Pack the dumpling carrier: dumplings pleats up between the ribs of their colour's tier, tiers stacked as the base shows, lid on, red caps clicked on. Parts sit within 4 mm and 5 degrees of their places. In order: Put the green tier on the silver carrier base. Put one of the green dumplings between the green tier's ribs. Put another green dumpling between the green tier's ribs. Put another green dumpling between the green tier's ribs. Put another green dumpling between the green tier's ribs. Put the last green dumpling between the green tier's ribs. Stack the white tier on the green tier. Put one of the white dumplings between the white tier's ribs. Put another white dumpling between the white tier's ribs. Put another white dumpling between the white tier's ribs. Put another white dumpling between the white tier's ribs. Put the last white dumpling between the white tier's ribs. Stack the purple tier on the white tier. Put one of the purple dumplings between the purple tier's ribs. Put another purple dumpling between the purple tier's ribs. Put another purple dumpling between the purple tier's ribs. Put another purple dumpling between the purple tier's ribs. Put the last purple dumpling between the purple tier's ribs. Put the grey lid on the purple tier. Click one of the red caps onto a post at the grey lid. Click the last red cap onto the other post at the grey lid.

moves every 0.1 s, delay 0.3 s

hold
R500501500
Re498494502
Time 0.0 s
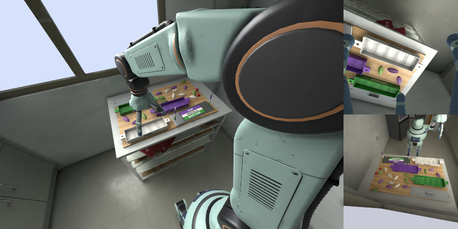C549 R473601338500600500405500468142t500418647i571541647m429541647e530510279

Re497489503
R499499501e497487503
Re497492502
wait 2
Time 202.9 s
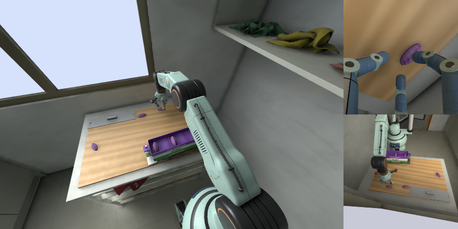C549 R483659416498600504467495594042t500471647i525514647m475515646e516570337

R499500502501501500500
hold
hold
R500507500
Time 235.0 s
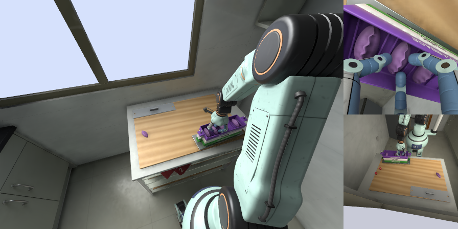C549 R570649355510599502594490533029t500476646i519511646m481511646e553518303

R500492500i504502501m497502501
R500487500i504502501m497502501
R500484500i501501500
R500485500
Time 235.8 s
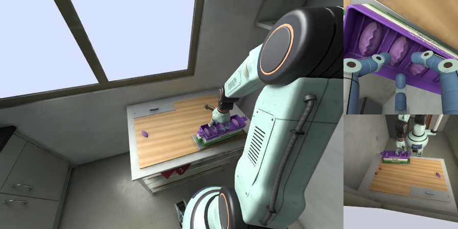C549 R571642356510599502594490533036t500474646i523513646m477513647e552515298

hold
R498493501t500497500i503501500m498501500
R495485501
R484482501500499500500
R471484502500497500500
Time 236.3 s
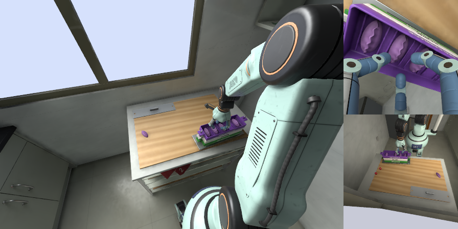C549 R571641355510599502594490533036t500474646i523513646m477513647e552514297

R457494503499495501500
R449505503499494502500
R447512503499494502500
R446514504499493502500
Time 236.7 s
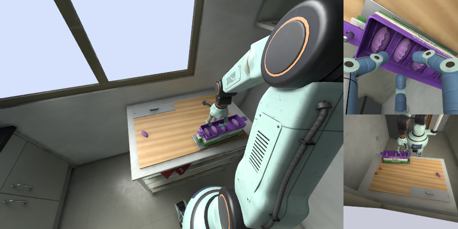C549 R561634356510599502593489536042t500471646i525514646m475514647e548512293

R447514504499493502500
R447514503499494503500
R446515503499494503500
R446515504499494502500
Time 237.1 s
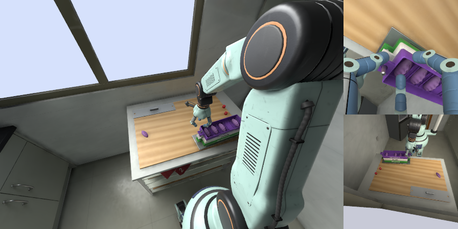C549 R538639358508600501589492545042t500471646i525514646m475514647e540515298

R447514504499494502500
R447514503500494503500
R447515503500493503500
R447515503499493503500
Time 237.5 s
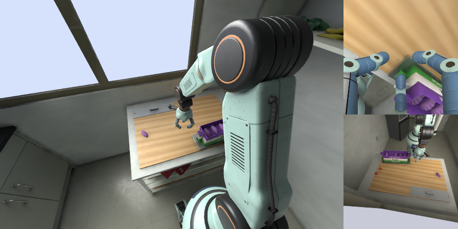C549 R518645359506600500585494552042t500471646i525514646m475514647e533519303

R446515504499494502500
R447514504500494502500
R447514503500494503500
R448514503500494503500
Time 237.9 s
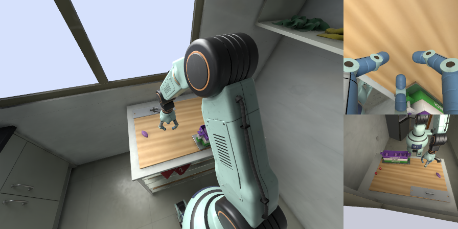C549 R491652361503600499579498561042t500471646i525514646m475514647e518529309

R451514504500494502500
R457512504500495502500
R468509502500496502500
R480505501
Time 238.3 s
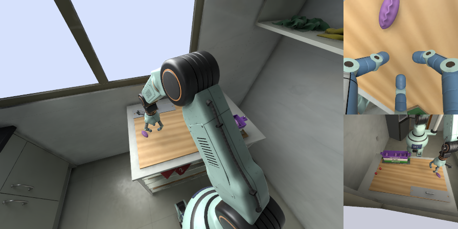C549 R471657363501600499574500567042t500471646i525514646m475514647e509536312

R491502500500499501500
R497501500
hold
hold
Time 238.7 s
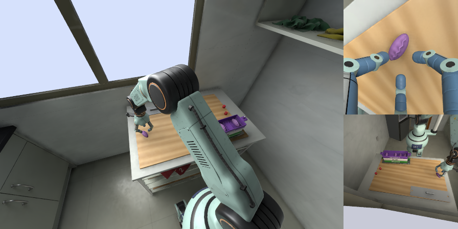C549 R456661364499600499570501572042t500471646i525514646m475514647e501544314

R501507500500501500500
R501514500
R500520500500501500500
R500522500500501501500
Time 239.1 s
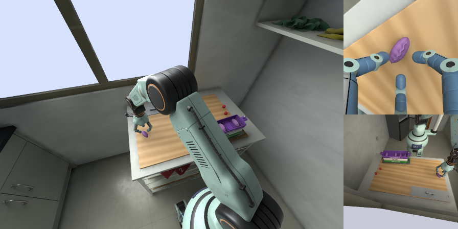C549 R456662364499600499570502571042t500471646i525514646m475514647e501545314

R500519499
R500513499
hold
R500501500
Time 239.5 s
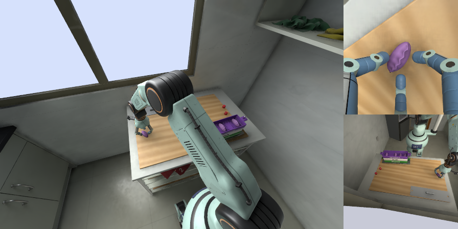C549 R456671364498600499571502571042t500471646i525514646m475514647e499550316

Rt500504500i496498500m505497500
hold
Rt500504500
Rt500499500i496498500m501500499
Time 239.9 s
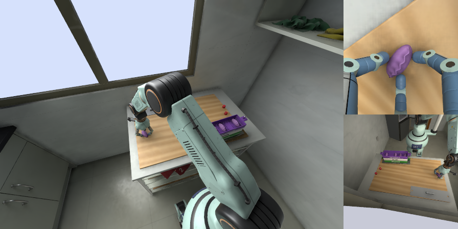C549 R456672364498600499571502571041t500472646i525514646m476514647e499551317

Rt500502499i497498499m504498498
Rt500506498i493496497m508495496
Rt500509497i491495496m511493496
Ri493495497m508495497
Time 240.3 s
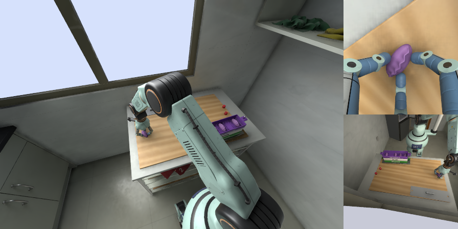C549 R456672364498600499571502571035t500473646i522513647m479513647e499551317

Rt500505498i498497499m503497499
Rm502496499
Ri500497500
hold
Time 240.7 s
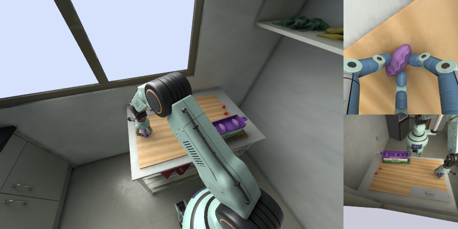C549 R456672364498600499571502571028t500475646i518511645m484511645e499551317

R500496500
R500490500
R501480500t500506499i499497499m502495499
R505472500500501499500
R516465501500502499500
